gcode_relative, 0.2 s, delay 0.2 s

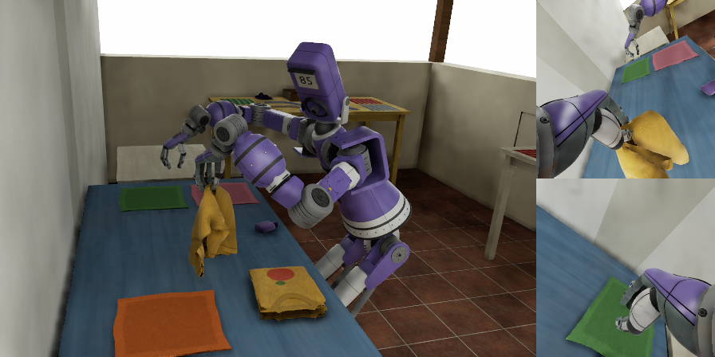R 584 -362 968, 0 0 -100, 100 -1 0, 24, tips 15 28 124, 21 66 126, 4 66 125, -13 67 122. L 525 194 1073, 0 1 -100, -44 90 1, 0, tips 17 -44 121, 20 -59 125, 3 -58 125, -13 -52 122. Base. Camera 746 1501 1560, -27 -91 -32, -96 27 5

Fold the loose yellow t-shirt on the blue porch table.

T2 G91 G1 X-1.9 Y-4.3 Z-0.2 A0.0 B0.0 C6.5 S0.0
